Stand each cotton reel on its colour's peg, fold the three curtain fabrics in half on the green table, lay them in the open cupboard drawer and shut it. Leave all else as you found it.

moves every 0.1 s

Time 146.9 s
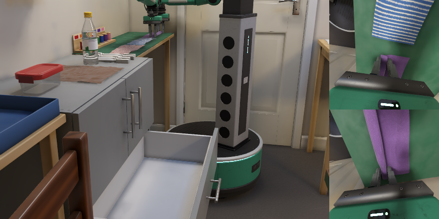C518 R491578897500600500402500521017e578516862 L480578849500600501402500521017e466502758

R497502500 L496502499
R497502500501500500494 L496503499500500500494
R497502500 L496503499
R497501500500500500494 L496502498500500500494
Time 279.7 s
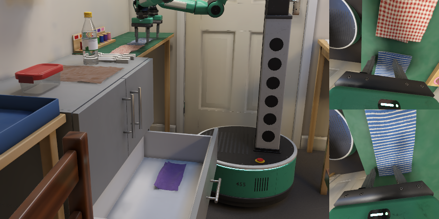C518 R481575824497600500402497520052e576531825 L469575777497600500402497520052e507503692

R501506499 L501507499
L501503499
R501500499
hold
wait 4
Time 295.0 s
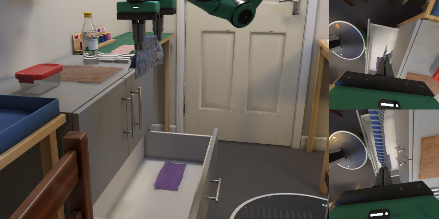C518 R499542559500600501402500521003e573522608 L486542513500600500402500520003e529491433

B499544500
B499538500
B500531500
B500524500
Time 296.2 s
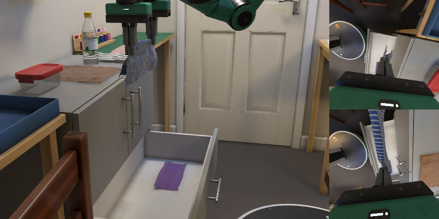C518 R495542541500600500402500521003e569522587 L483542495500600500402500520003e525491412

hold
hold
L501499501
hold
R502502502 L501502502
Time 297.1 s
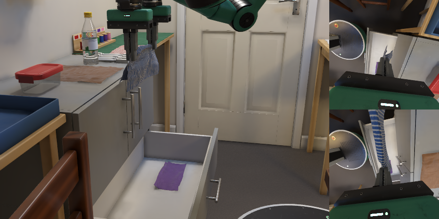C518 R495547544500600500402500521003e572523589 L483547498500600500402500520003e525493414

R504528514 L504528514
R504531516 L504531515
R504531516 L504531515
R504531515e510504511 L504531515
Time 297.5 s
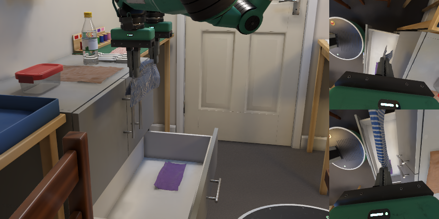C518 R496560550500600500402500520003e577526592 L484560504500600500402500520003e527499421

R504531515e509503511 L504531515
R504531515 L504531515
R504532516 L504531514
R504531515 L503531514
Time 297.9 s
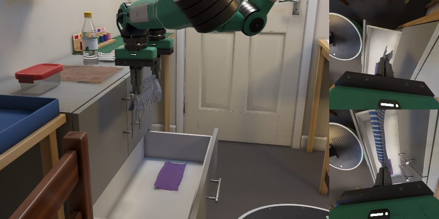C518 R497574557500600500402500521003e582528596 L485574510500600500402500520003e528504428

R504531515 L504531515
R504529514 L504529514
R503525513 L503525512
R503519510 L502519509
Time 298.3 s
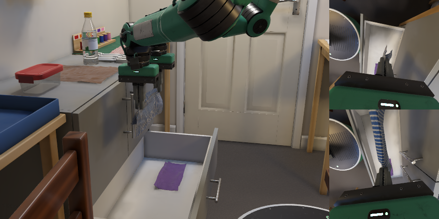C518 R498587563500600500402500521003e585529598 L486587516500600500402500520003e530509437

R503514507 L502514506
R502509504e499498503 L502508503
L502503501
hold
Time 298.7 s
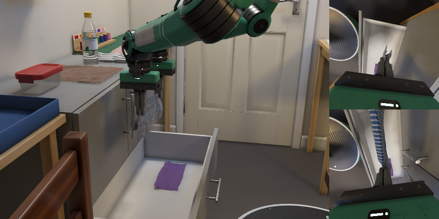C518 R499592565500600500402500521003e586529599 L487592518500600500402500520003e531511440

hold
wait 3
L500499499
R501499499
hold
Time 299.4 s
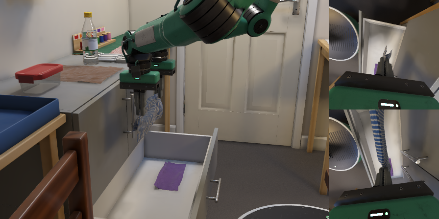C518 R499592564500600500402500521003e586529599 L486592518500600500402500520003e531511440

R501499500
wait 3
R501501500 L501501500
R501505500e498506499 L501505500e498505502
R501510500e498511500 L501510500e498510501
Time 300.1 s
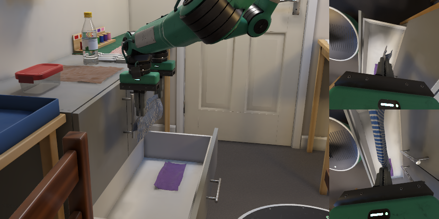C518 R499593564500600500402500521003e586530598 L486593518500600500402500520003e531511440

R501513500e498515500 L500513499e498514501
R500516500e498517500 L500516500e499517501
R501520500e498520499 L501520500e500521502
R501523501e498521498 L501523500e501522503
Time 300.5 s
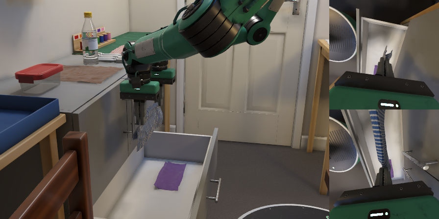C518 R499601564500600500402500521003e586538599 L486601518500600500402500520003e530519440

R501525500e498520498 L501525500e501522504
R501522500e498520499 L501522499e500521503
R501519500e498520499 L501519499e500520501
R501519500e498520499 L500518499e499520501
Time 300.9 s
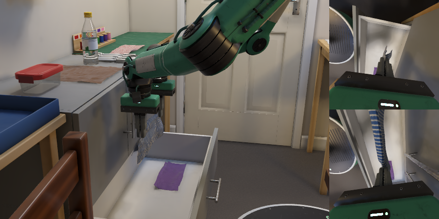C518 R499611564500600500402500521003e586547598 L486611518500600500402500520003e531528440

R501520500e498520499 L501520499e499521502
R501520500e498520499 L501520500e500521502
R500519500e498520499 L501519500e500520502
R501520500e498520499 L500519500e499520502
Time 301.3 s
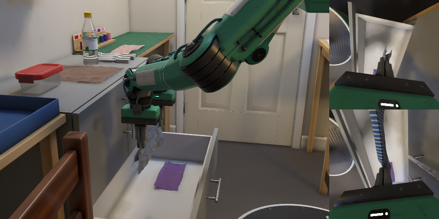C518 R499620564500600500402500521003e586556598 L486620518500600500402500520003e531537440

R501519500e498520500 L500519499e499520501
R501520501e498520500 L501520500e500521502
R500519501e498520499 L501520500e500521502
R501519500e498520499 L501519500e500521501
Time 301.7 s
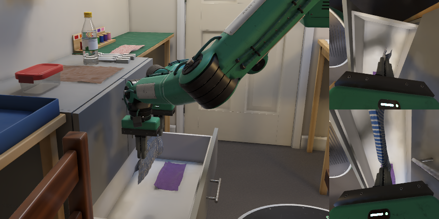C518 R499629564500600500402500521003e586565598 L486629518500600500402500520003e531546440

R501520500e498520499 L500520499e500521501
R501520500e498520500 L501520499e500520501
R501519500e498520500 L501519500e499520501
R501519500e498520499 L500519500e499520501
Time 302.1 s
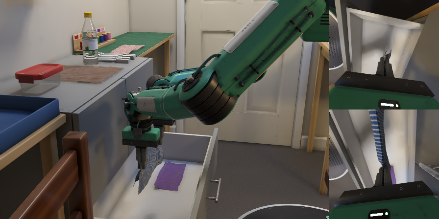C518 R499638564500600500402500521003e586574598 L486638518500600500402500520003e531555440

R501521500e498520499 L500520500e500521502
R500520500e498520499 L501519500e500521501
R500519501e498520499 L501519499e500521501
R501519500e499520499 L501519499e500520501
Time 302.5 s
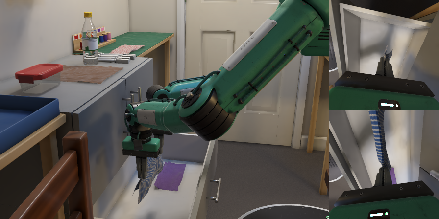C518 R499647564500600500402500521003e586583598 L486647518500600500402500520003e531564440

R501519500e499520499 L501520500e500520502
R501520500e498520499 L500520500e500520502
R501519500e498520500 L500519500e499520501
R501519500e498520500 L500519500e499521501
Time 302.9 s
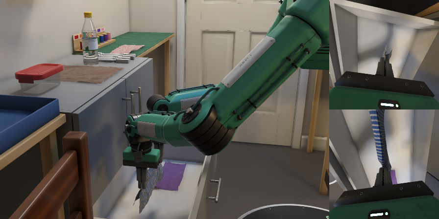C518 R499656564500600500402500521003e586592598 L486656518500600500402500520003e531573440

R500519501e498520500 L501519499e500521501
R500519500e498520499 L501519499e500521501
R501519500e499520499 L500519500e500520501
R501517500e499520500 L500517500e499519501
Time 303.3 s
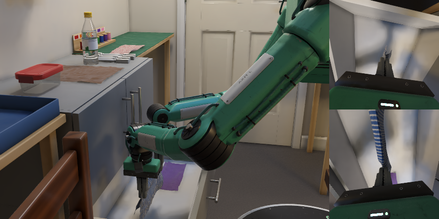C518 R499665564500600500402500521003e586601598 L486664518500600500402500520003e531582440

R501513501e499519501 L501513500e498518499
R500508500e498513501 L501509499e499513499
R501504500e498506500 L500504500e500507501
L500501500
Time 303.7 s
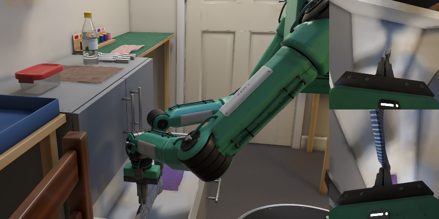C518 R499669564500600500402500521003e586606599 L486669518500600500402500520003e530588440

hold
hold
hold
R500500500
hold
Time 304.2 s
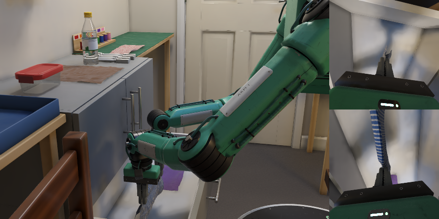C518 R499669564500600500402500521003e586606599 L486669518500600500402500520003e530588440

hold
hold
hold
R498501501500500501500 L498501500500500502500
R494502502501500503500 L495503501501500503500
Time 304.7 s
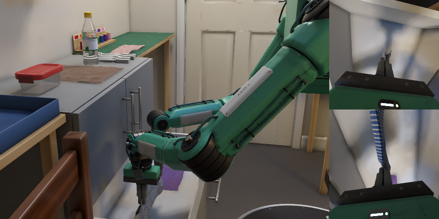C518 R498670565499600500402499521003e585606599 L486669518498600500402498520003e530588440

R491503503502500505500 L492505502501500505500
R488505503502500507500 L490506502501501506500
R486509504501500507500 L488510502502501507500
R486512504501500507500 L488513502502500508500
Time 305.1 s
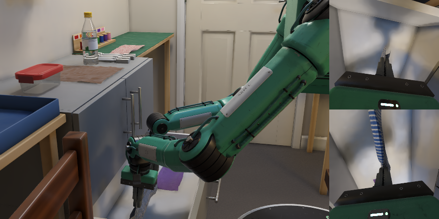C518 R492673566490599502403489521003e585606598 L481673519489599503403489520003e531589441

R491514503501500505500 L492515502
R498517501 L497516501
R505518500500500500500 L503517499
R510516498500500498500 L508517497499500499500
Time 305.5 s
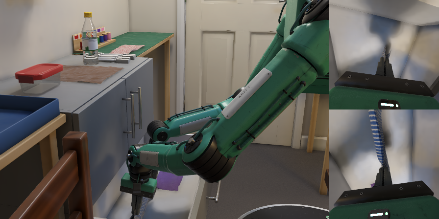C518 R492681566487599502403487520003e585607596 L480681519487599503403487520003e533591444

R513515497500500497500 L512515497499500497500
R514515497500500497500 L513514497499500497500
R515514497499500498500 L512513497499500498500
R514514497499500498500 L512513496499500498500
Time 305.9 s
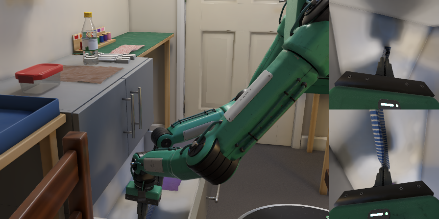C518 R498687565491600502402491520003e587608594 L485687518491600501403491520003e535593446

R514514497499500497500e502501499 L513514496500500497500
R515514497500500497500 L513514496500500497500
R515514498500500497500 L513513497499500497500
R515514497499500497500 L513513497499500497500
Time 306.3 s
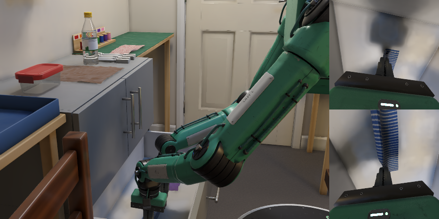C518 R504694563496600501402496520003e589609594 L491694517496600501402496521003e538595447

R512512497499500497500 L512512497499500497500
R510510498500500497500 L510510497499500497500
R509508499500500498500 L507507498
R507505499 L505505498
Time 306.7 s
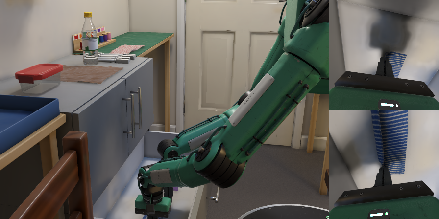C518 R508698562500600500402500520003e590610592 L495698516499600500402499521003e540597448

R504502500
hold
hold
R501499500500500499509 L501499499500500499510
R502499500500500500522 L502499499500500499522
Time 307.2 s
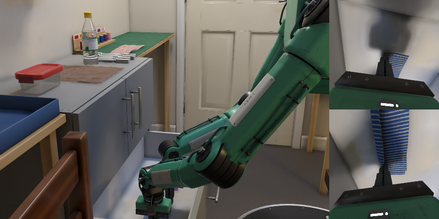C518 R509699562500600500402500520009e591610592 L495698516500600500402500521006e540597448

R504499499 L504499499
R507499498500500500511 L507499499500500500511
R507499498 L508499498
R508499498500500500504 L509499498500500501505
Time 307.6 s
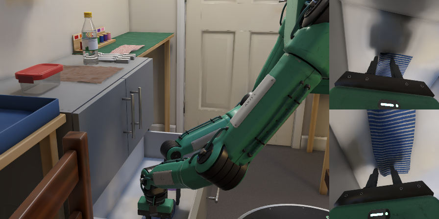C518 R511699562500600500402500520036e593611593 L497698515500600500402500521036e541598446

R508499498 L508498499
R507498498 L507498499500500500500
R506498498 L506498499
R505497498 L505497499
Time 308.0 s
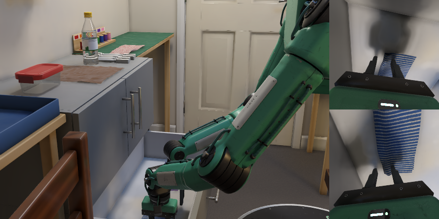C518 R514698561500600500402500520040e596611593 L500698515500600500402500520041e542598444

R504496499 L504496499
R504495500 L504495499
R503493500 L503493499e496497497
R501492500 L501491500
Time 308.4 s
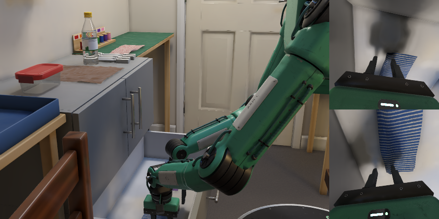C518 R515696561500600500402500520040e598612594 L502696515500600500402500521041e542598442

R499490500 L499490500
R498489500e497498505 L498489501
R499492500 L499492501
L500497500
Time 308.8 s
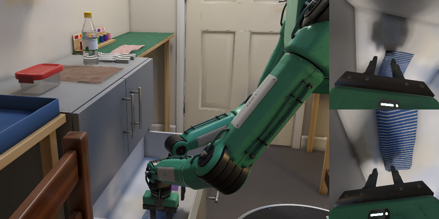C518 R515692561500600500402500520040e597611596 L501692515500600500402500520041e540596440

hold
hold
R500493500 L500493500
R499486500500500500503 L500485500
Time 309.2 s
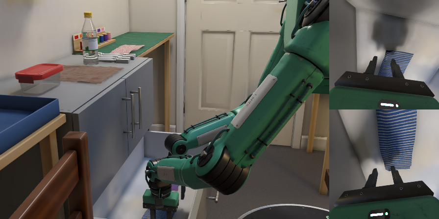C518 R515691561500600500402500520040e598611596 L501691515500600500402500521041e540596440

R498478500 L499477500
R497472500 L498472499500500500503
R496465499 L497465499
R495460499 L497459499500500500503
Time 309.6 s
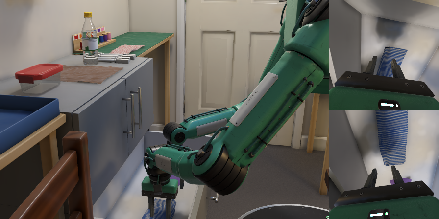C518 R513678561500600500402500520043e598611598 L500677515500600500402500521045e538593435

R494457498500501500500e492496507 L496457497
R493458496500501500504 L495458495
R490460492 L491460491
R486462487 L487463486499500500503
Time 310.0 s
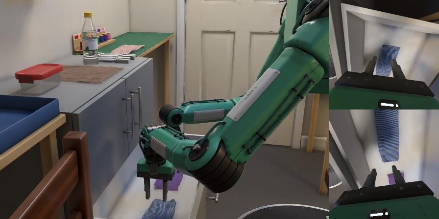C518 R509660558500600500402500521047e594610600 L497660511500600500402499520048e534588428

R482466482 L484466481
R480468479 L482468478
R480469478e471491485 L481470476
R481470478500500500503e471490486 L482471477
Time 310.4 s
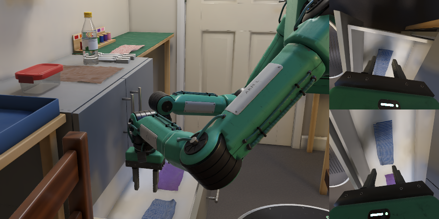C518 R501646549500600500402500521047e584607593 L489646501500600500402500521048e531581419

R482473481 L484473480
R485477484 L486477483500500500503
R489483489 L490483487
R493488492 L493488491
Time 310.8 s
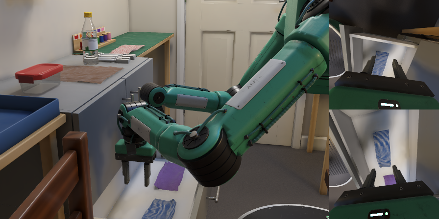C518 R495638543500600500402500521050e575603588 L484638494500600500402500521051e529575413

R496493496 L497493495
L499497499
hold
hold
hold
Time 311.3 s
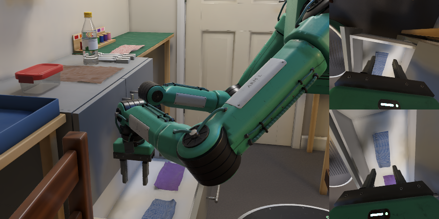C518 R494637542500600500402500521050e574602587 L483637494500600500402500520051e529574413

hold
hold
R501499501 L501499501
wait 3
Le498496501
R501496501 L501496500
R501491501e498491500 L501491500e499492501
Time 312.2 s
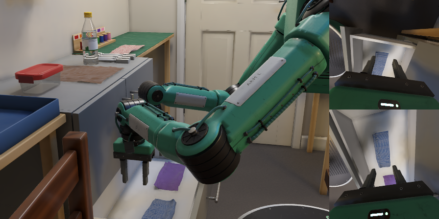C518 R494636542500600500402500521050e574602587 L483636494500600500402500521051e529573412

R500487500e498486500 L501487501e499488502
R500483500e498482500 L501483501e499483502
R501481500e499481499 L501480500e499482502
R501477501e499479499 L500476500e499480501
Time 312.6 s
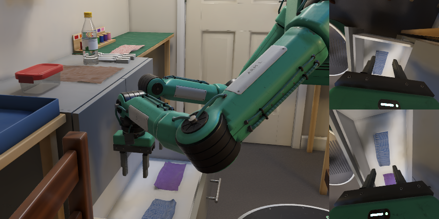C518 R494629542500600500402500521050e574595587 L483629494500600500402500520051e529566412

R501473500e498478499 L501473500e499478501
R501474500e498478500 L501474500e499478501
R501476500e498478500 L501477500e499479502
R501479501e499478500 L501479501e499480502
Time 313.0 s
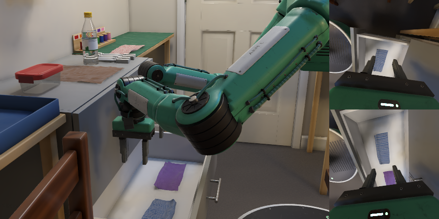C518 R494619542500600500402500521050e574586587 L483619494500600500402500520051e529557412

R500479501e499478499 L501478501e499479502
R500479501e499478499 L501478501e499479502
R501477500e498478500 L501478500e499479502
R501478500e499479500 L501479500e499480502
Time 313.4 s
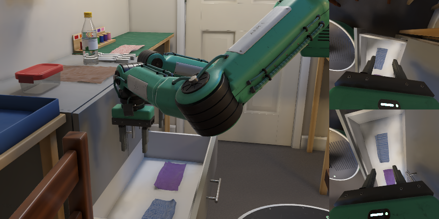C518 R494610542500600500402500521050e573577587 L483610494500600500402500520051e528548412

R501480500e499479499 L501479500e500481502
R501479500e499479499 L500478500e499480502
R501479501e499479500 L501479501e499480502
R501479501e499479500 L501480501e499480502
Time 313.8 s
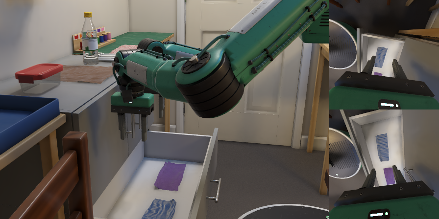C518 R494601542500600500402500521050e574568587 L483601494500600500402500520051e529539412

R501478501e498478500 L501478501e499480502
R501478500e498478499 L501478500e499479502
R501478500e498478499 L501477500e499479501
R501479500e499479499 L501478500e499480502
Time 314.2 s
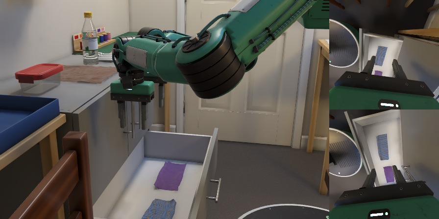C518 R494592542500600500402500521050e574559587 L483592494500600500402500521051e528530412

R501480501e499479500 L501479501e499481502
R501479501e499479500 L501479501e499480502
R501478501e498478500 L501478500e499480502
R501478500e498478499 L501478500e499480502
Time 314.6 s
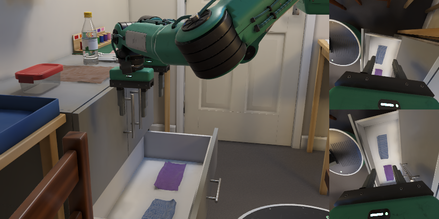C518 R494583542500600500402500521050e574550587 L483583494500600500402500520051e528521412

R501479500e499479499 L501479500e499480502
R501479501e499479499 L501479501e499480502
R501479501e498478500 L501479501e499480502
R501479501e498478500 L501479501e499480502
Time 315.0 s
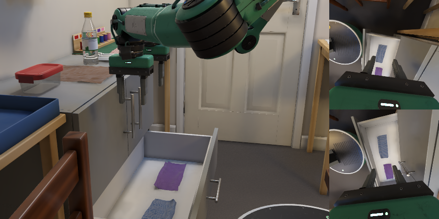C518 R494574542500600500402500521050e574541587 L483574494500600500402500520051e529512412

R501479501e499479499 L501479500e499480502
R501479500e499479499 L501478500e499480502
R501478500e498478500 L501478500e499480502
R501480501e498478500 L501480501e499480502
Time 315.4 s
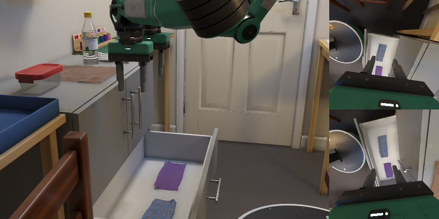C518 R494565542500600500402500521050e574532587 L483565494500600500402500521051e529503412

R501483501e500479500 L501483501e500481503
R501488500e500482499 L501487501e500485503
R501492500e499489499 L501491500e500491502
R502496501 Le499497502
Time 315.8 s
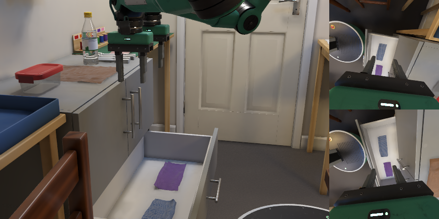C518 R494560542500600500402500521050e574525587 L483559494500600500402500521051e529496413

hold
R501498501
hold
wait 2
B500497500
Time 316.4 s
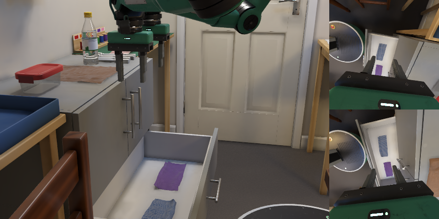C518 R494559542500600500402500521050e574525587 L483559494500600500402500521051e529496412

B500491500
B500483500
L502498503 B500475500
B500467500
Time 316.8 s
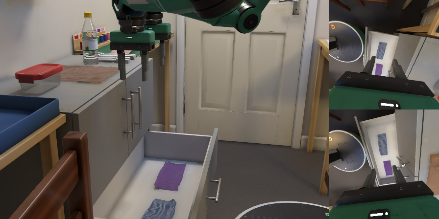C518 R495559548500600500402500521050e575525594 L484559500500600500402500520051e530496419

B500460500
B500454500
B500449500
B500444500
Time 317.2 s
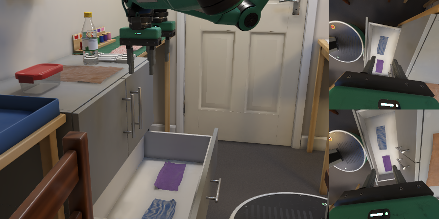C518 R500559567500600500402500521050e579525613 L489559519500600500402500521051e534496438

B500439500
B500435499
B500432499
B500430500
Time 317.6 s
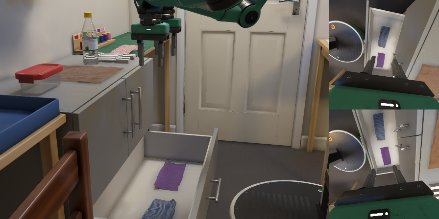C518 R505559595500600500402500521050e585525640 L494559547500600500402500521051e540496465

B500429500
B500428500
B500429500
B500430500
